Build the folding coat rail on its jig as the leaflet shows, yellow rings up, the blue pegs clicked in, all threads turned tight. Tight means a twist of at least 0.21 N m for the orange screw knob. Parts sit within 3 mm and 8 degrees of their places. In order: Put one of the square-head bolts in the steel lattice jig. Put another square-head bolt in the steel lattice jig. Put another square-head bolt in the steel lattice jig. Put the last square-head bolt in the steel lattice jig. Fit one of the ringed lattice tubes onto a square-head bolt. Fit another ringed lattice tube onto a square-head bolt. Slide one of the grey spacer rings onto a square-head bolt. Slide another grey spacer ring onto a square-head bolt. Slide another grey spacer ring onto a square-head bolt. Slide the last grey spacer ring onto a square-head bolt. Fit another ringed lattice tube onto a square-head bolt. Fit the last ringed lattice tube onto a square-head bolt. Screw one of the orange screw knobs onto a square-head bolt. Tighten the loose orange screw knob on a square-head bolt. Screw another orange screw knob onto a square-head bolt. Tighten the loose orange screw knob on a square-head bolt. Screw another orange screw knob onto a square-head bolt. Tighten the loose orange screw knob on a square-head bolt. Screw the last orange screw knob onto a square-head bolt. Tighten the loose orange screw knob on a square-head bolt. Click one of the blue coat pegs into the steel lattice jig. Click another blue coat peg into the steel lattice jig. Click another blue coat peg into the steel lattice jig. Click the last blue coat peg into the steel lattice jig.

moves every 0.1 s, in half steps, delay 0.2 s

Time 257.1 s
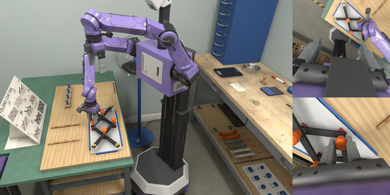C533 R423732536499600500414499551028e423628604 L446623501500600500439500579094e527588516

R501502498498642499500
R501502498498644499500e508490493
R501502498498644499500
R501502498498644499500
R501502498498642499500
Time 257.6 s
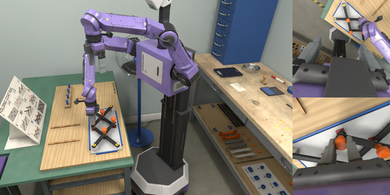C533 R423732536499600500508500600028e424627603 L446623501500600500439500579094e527588516

R501502498498642499500
R500502500498644499500e511486489
R500502500498636499500
R500502500500594500500
R500502500500546500500
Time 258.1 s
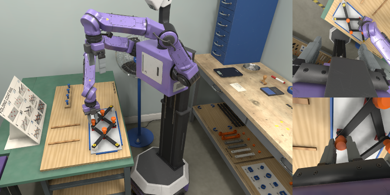C533 R423732536500600500593500537028e426624601 L446623501500600500439500579094e527588516

hold
R500502500
hold
R500502500500492500511
R500500500500450500500
